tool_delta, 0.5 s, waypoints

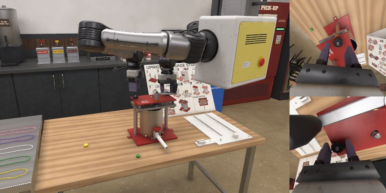R 130 383 1192, 2 99 -13, -98 0 -19, 42. L -51 339 1122, 1 100 1, 27 -1 96, 43. Base. Camera 631, 0 33 95, 100 -1 0

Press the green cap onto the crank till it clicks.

R501500490500500501500 L505484502501502497492 B500500500
